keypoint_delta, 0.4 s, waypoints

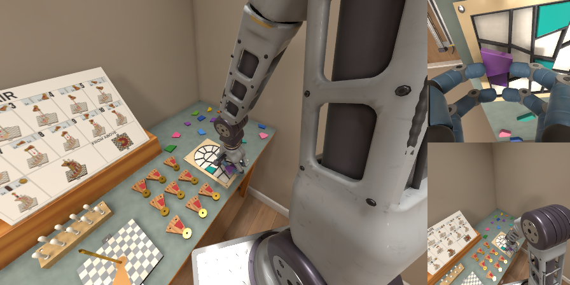R 80 490 366, 12 98 13, -72 0 69, 28, tips 19 -23 132, 18 21 132, -18 11 128, -18 -11 127. Base. Head -12 44. Camera 1322, 0 70 72, 100 0 0

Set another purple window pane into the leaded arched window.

R501502496490500509511500489t499506497i498490496m500500500r500500500 B500500500 E500500
